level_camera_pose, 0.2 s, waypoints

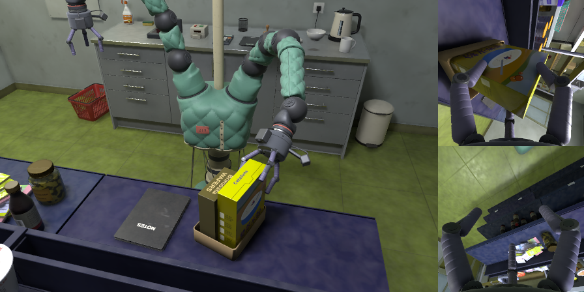R -508 421 1243, 0 100 0, 98 0 -18, 102. L 91 582 658, -49 50 -71, 18 -74 -64, 92. Camera 743, -1 57 82, 100 1 0
R373605561500600500598500482102 L523645415451550429518426436092

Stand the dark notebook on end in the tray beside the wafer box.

L524644417452550428518425436092
